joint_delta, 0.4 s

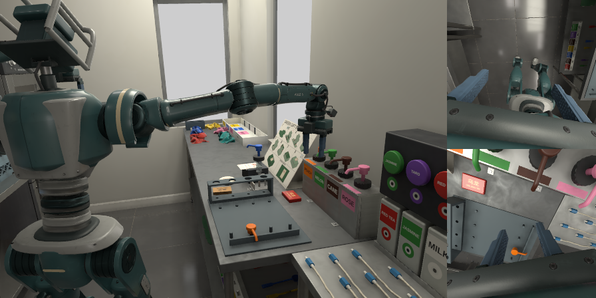R joints -22 101 0 36 114 -86 -9, 259 -780 278, 0 0 -100, -69 -73 -1, 50. L joints 142 41 -102 112 134 -97 70, 321 145 488, 0 0 -100, 0 -100 0, 110. Torso joints 476. Base. Camera -758 -551 595, 96 9 -28, 8 -100 -5

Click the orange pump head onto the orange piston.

R464505519489516503494500 L498496499496499500499500 B478516500
